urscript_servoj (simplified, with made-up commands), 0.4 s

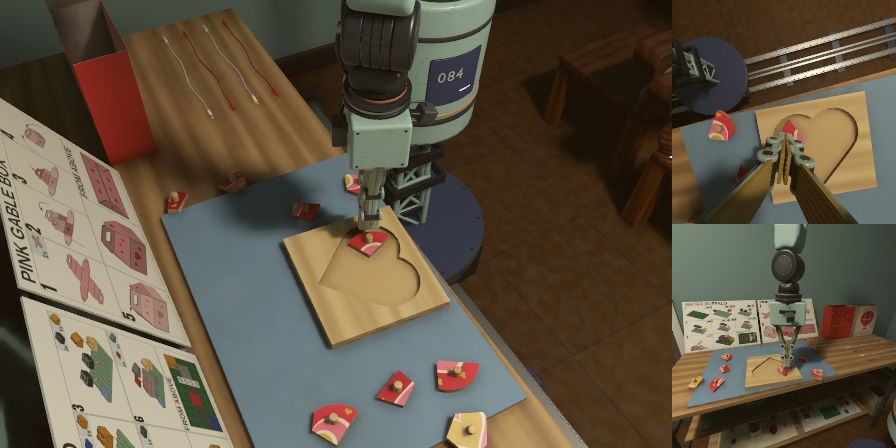R joints 43 39 138 -3 3 -107, 404 -353 71, 0 0 -100, 92 -39 0, 0. Torso joints 152. Base. Camera 966 -705 827, -58 30 -76, 46 89 0
servoj([0.7547, 0.6805, 2.4068, -0.0519, 0.0531, -1.8737])
rq_move(255)
set_torso([0.152])
set_base([0.000, 0.000, 0.0000])

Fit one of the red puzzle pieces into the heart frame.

servoj([0.7448, 0.6527, 2.3832, -0.0325, 0.1032, -1.5579])
rq_move(207)
